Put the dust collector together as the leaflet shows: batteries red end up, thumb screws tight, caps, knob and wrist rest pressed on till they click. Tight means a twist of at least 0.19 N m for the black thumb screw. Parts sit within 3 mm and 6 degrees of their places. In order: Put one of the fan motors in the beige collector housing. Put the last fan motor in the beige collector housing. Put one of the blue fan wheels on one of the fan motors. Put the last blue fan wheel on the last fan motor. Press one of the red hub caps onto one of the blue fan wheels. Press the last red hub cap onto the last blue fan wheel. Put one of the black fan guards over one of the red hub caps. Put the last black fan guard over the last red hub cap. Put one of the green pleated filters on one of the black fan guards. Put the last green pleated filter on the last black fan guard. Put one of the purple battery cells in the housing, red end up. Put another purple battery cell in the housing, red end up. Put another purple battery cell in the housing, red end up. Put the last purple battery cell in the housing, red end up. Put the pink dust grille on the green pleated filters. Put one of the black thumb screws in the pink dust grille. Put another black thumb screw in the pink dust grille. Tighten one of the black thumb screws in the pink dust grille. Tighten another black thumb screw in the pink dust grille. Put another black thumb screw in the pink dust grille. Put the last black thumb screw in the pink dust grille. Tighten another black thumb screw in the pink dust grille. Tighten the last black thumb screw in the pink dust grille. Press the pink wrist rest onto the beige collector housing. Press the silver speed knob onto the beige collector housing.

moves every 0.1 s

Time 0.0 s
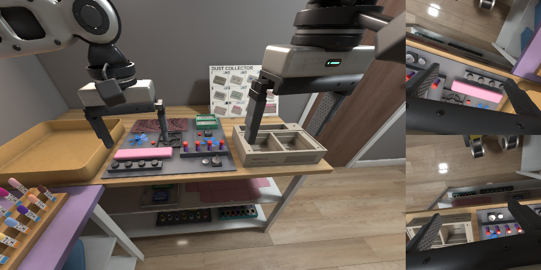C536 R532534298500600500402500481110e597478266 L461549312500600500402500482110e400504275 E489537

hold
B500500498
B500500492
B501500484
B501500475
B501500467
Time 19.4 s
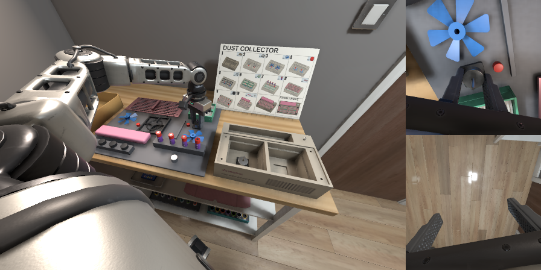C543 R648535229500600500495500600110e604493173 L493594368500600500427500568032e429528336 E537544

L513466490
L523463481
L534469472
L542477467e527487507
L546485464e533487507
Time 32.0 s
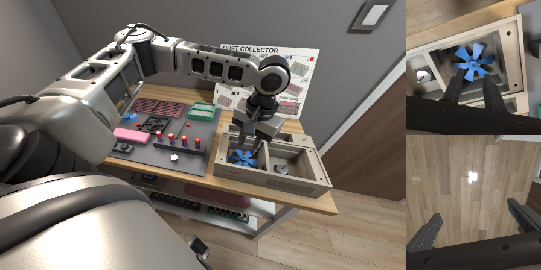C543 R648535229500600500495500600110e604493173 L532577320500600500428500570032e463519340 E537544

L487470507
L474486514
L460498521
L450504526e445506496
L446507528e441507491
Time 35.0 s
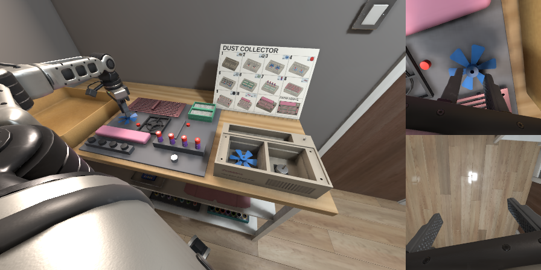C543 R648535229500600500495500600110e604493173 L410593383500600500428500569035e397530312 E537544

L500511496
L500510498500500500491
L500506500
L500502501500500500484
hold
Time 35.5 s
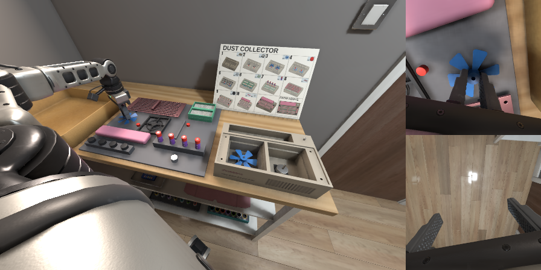C543 R648535229500600500495500600110e604493173 L410596382500600500427500569020e397530312 E537544

L501498499
L505490497
L512481495
L529479487
L544482480
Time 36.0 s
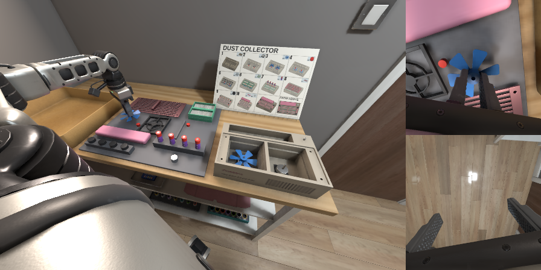C543 R648535229500600500495500600110e604493173 L419589378500600501428499569020e395530310 E537544

L553486476
L556489474
L557491473
L558491474
L558491474
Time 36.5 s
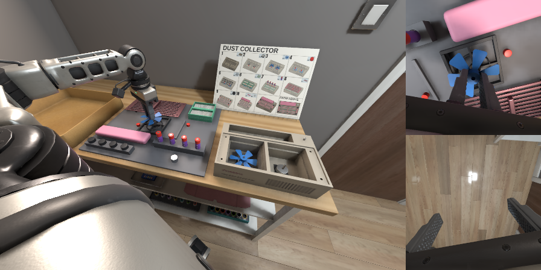C543 R648535229500600500495500600110e604493173 L448583365500600501427499569020e397529312 E537544

L558490474499501499500
L557490473
L557490473
Re500500500 L557491474e530494527
L557491474
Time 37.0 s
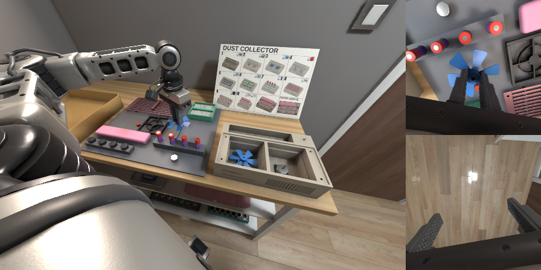C543 R648535229500600500495500600110e604493173 L478578351500600500428500569020e409528324 E537544

L557491474
L557494474
L557495474
L557496474e554494520
L557498473e556493516
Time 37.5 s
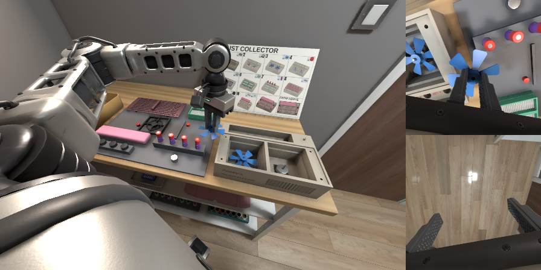C543 R648535229500600500495500600110e604493173 L509575337500600500428500569020e434525337 E537544

L558499474e560492511
L558501474
L557501474
L557502473
L557503474
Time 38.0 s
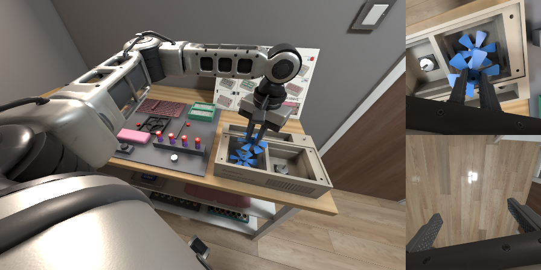C543 R648535229500600500495500600110e604493173 L539575322500600500428500569020e466523340 E537544

L556503474
L554502476e553498482
L543501481
L530501487
L516501494500501499500
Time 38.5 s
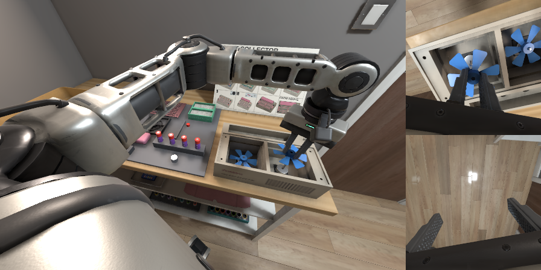C543 R648535229500600500495500600110e604493173 L562576312500600500428500570020e491523331 E537544

hold
hold
hold
L500512500
L501524500
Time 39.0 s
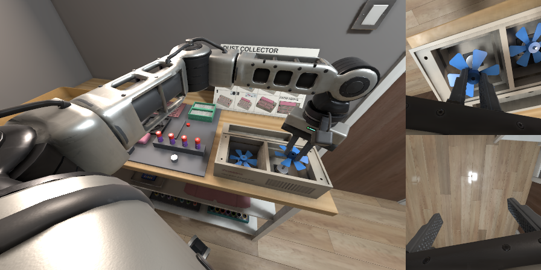C543 R648535229500600500495500600110e604493173 L562580312500600500429500570020e492524331 E537544

L501525500
L501517500
L500513500
L500513500
L500515500
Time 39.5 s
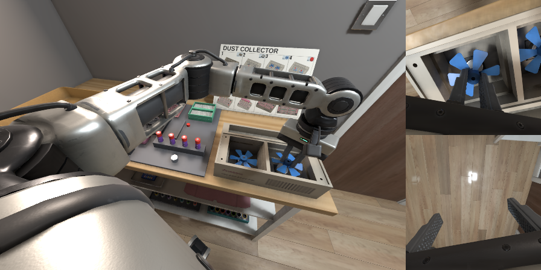C543 R648535229500600500495500600110e604493173 L563587312501600500428501570020e493529331 E537544

L499521500
L498522499
hold
L498522499499500502500
hold
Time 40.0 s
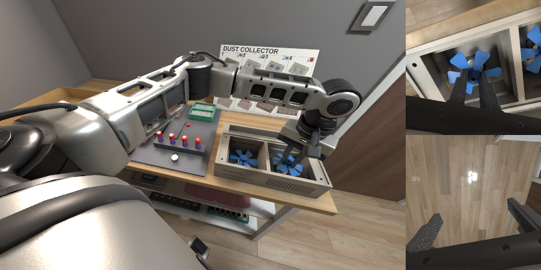C543 R648535229500600500495500600110e604493173 L564587313501600501428500570020e494530331 E537544

hold
L498511499e499501501
L498501499
L498489499
L498478499
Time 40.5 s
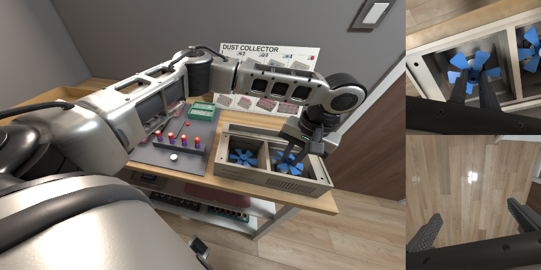C543 R648535229500600500495500600110e603492173 L562583312500600500428500570020e493527331 E537544

L500473500
L500478500
L500487500
L500496500
hold
hold
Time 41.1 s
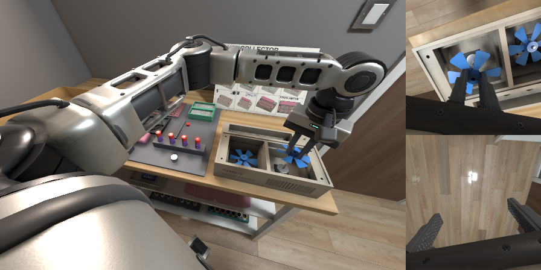C543 R648535229500600500495500600110e603492173 L563576312500600500428500570020e493523331 E537544

hold
hold
L500505500503500497500
L499511500506500494500
L498515500508500493500
L499517501508500493500
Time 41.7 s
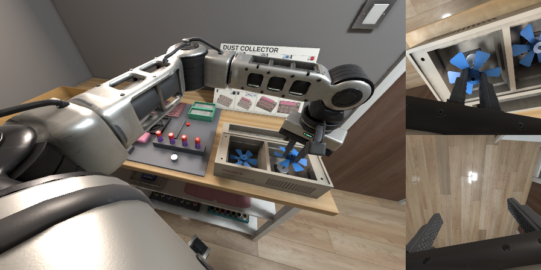C543 R648535229500600500495500600110e604492173 L562581312508599509428499570020e491524332 E537544

L500517500
L500514500501500498500e499505501
L500508499e498501501
hold
L500501500
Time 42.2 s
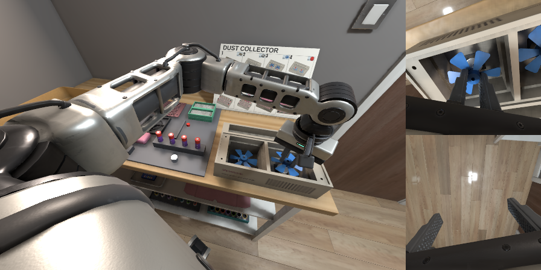C543 R648535229500600500495500600110e604493173 L562586312511599511428500570020e489526333 E537544

hold
hold
L500502500
L500505500
L500506500
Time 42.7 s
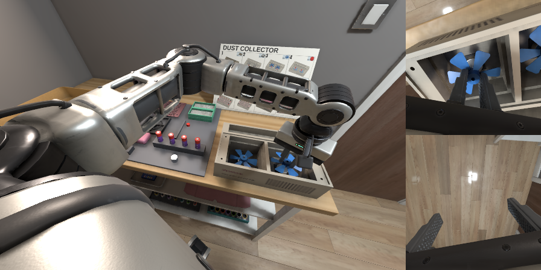C543 R648535229500600500495500600110e604493173 L562587312511599511428500570020e489527333 E537544

L500506500
L500506500
L500506500
L500506500
L500506500
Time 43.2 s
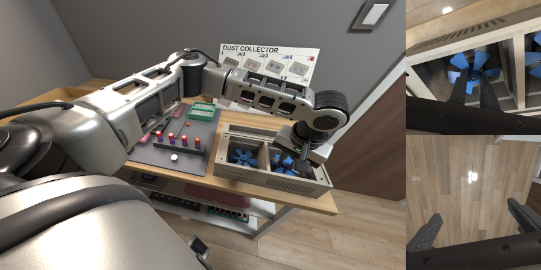C543 R648535229500600500495500600110e604493173 L562590312511599511428500570020e490529333 E537544

L500506500
L500506500
L500505500
hold
hold
L500500500
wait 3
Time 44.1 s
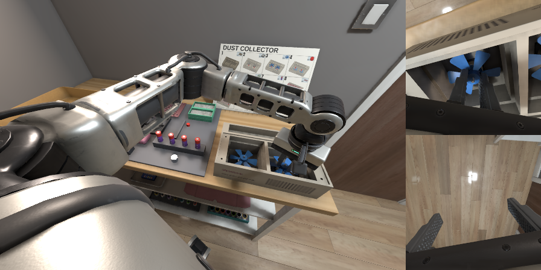C543 R648535229500600500495500600110e604493173 L562592312511599511428500570020e490530333 E537544

L500500500500500500513
hold
hold
hold
L500496500
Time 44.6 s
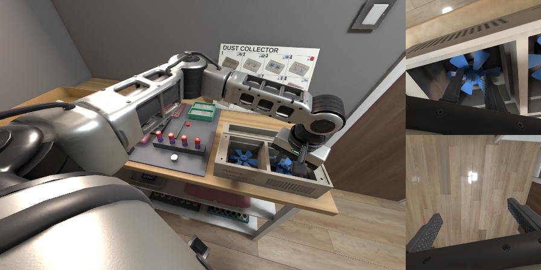C543 R648535229500600500495500600110e604493173 L562592312511599511428500570033e490530333 E537544

L500484500
L500470500
L500458500
L497456502500501500500
L490466507500504501500
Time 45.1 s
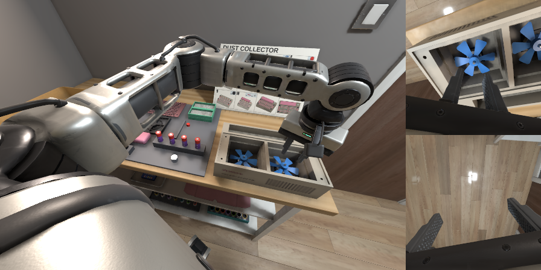C543 R648535229500600500495500600110e603493173 L562576312511599511429500570033e488522333 E537544

L479481515499508502500
L465494525498513503500e463497514
L455501532498517504500e453499515
L450504535498518505500
L448505536498519505497
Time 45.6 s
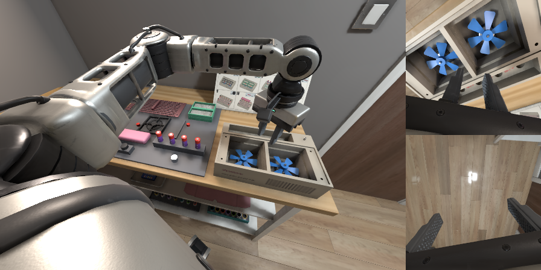C543 R648535229500600500495500600110e604493173 L543572325508599506448499585033e469521339 E537544

L448505536497519505500
L448505536497520505500
L448507536498520505500
L449509536498520504500e456504495
L449510537499519503500e457502492
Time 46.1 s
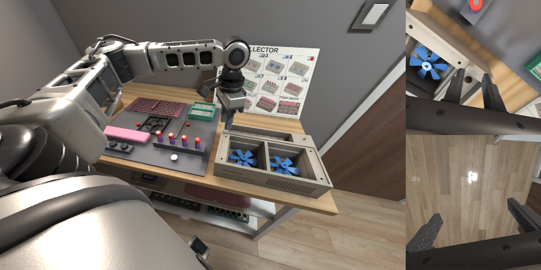C543 R648535229500600500495500600110e604493173 L515575345501600500482500598030e443525339 E537544

L450512537500518501500
L451515536501518501500
L452518535501519501500
L454521534500519500500
L461524529500517500500
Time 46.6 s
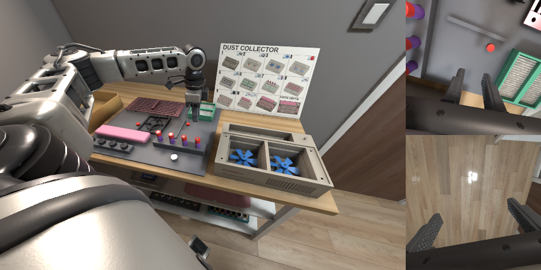C543 R648535229500600500495500600110e603492173 L489583364500600499515500599030e424528334 E537544

L474526519
L487523509501503501500
L496513503
hold
hold
hold
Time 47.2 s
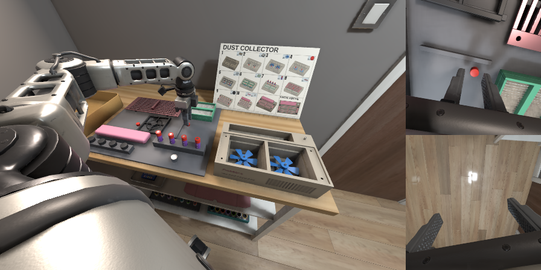C543 R648535229500600500495500600110e603492173 L482592369500600500524500597030e421531332 E537544

hold
L500504501
L499509502
L499512501
L500511500500500500491
L500506500
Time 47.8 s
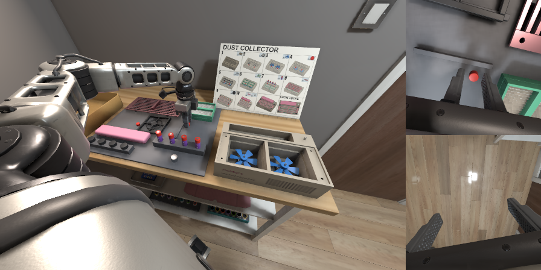C543 R648535229500600500495500600110e603492173 L482596369500600500524500597021e421532332 E537544

hold
hold
L500500500500500500487
hold
L501498500e500497500
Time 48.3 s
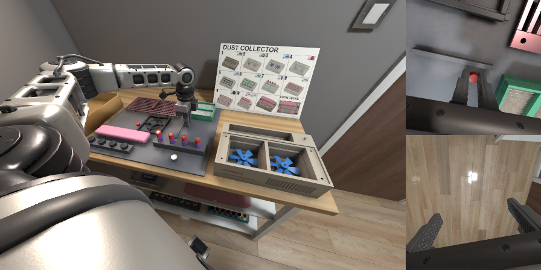C543 R648535229500600500495500600110e603492173 L482597369500600500524500597015e421532332 E537544

L502487498e499492500
L506476494
L517469483
L529469472
L538474463
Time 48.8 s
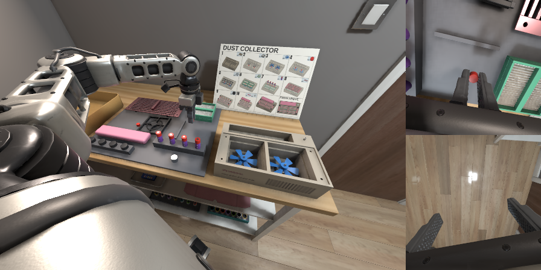C543 R648535229500600500495500600110e604493173 L489585363500600501524499597015e423529333 E537544

L541480459
L543485457499501499500
L544488456e535493511
L545491456e539490510
L544494456500500500500e543494509
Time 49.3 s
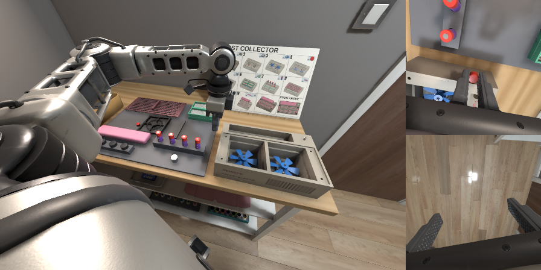C543 R648534229500600500495500600110e603492173 L512577340500600500524500597015e440525339 E537544

L544497456e546498507
L542500458e549496503
L534503466
L525503475
L513501487
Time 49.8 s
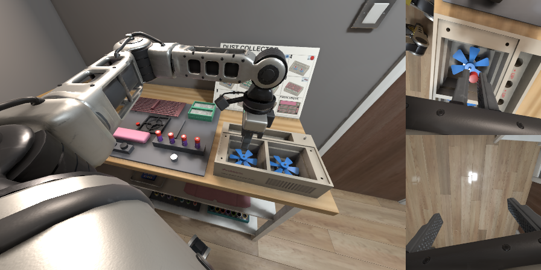C543 R648535229500600500495500600110e603492173 L531577320500600500524500597015e462524340 E537544

L504501496
hold
hold
L499511501
L499522501
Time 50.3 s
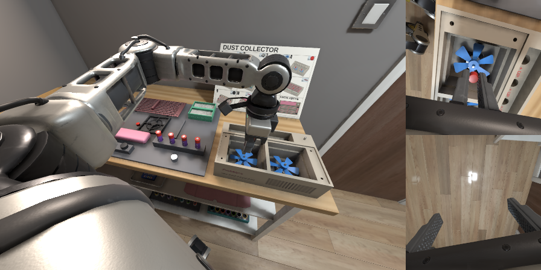C543 R648535229500600500495500600110e603492173 L532580320500600500524500597015e463525340 E537544

L499524501
L500519500
L500514500
L500511500
L500510500
